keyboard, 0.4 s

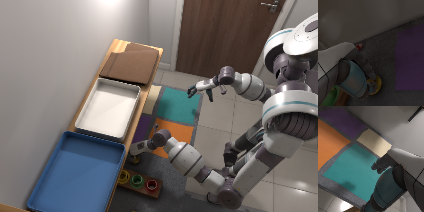R 321 1409 1071, 0 100 0, -97 0 23, 119, tips 21 -14 152, 30 130 154, 6 130 155. L -81 1489 690, -13 99 -3, 96 14 25, 5, tips 22 -45 151, 30 -69 153, 5 -72 153. Base. Camera 1522, 3 82 58, 100 -4 0

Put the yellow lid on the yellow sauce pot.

L> r35 s6 x5
